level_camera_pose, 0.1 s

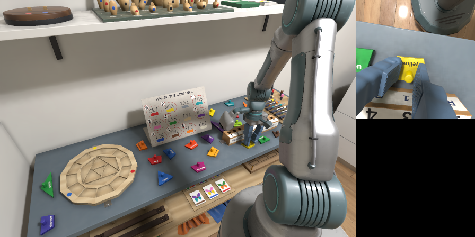R 322 624 665, 1 99 -12, -95 -3 -32, 22. Base. Camera 1467, 0 59 80, 100 -1 0
R580656416501599488405497468022 B500500500

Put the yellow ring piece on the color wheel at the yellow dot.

hold
